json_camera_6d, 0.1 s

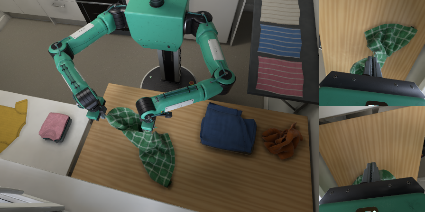R -294 54 1064, 10 43 90, 23 -89 40, 2. L -35 100 1013, 10 44 89, -24 88 -41, 3. Base. Camera 1984, -9 -43 -90
{"right": {"position": [-0.294, 0.054, 1.064], "rotation": [-0.969, -0.165, 0.184, 0.228, -0.886, 0.403], "gripper": 0.002}, "left": {"position": [-0.035, 0.100, 1.013], "rotation": [0.967, 0.171, -0.190, -0.236, 0.882, -0.407], "gripper": 0.003}, "base": [0.000, 0.000, 0.000]}

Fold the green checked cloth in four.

{"right": {"position": [-0.294, 0.053, 1.063], "rotation": [-0.969, -0.165, 0.184, 0.227, -0.887, 0.403], "gripper": 0.000}, "left": {"position": [-0.035, 0.100, 1.012], "rotation": [0.967, 0.170, -0.189, -0.235, 0.883, -0.407], "gripper": 0.006}, "base": [0.000, 0.000, 0.000]}
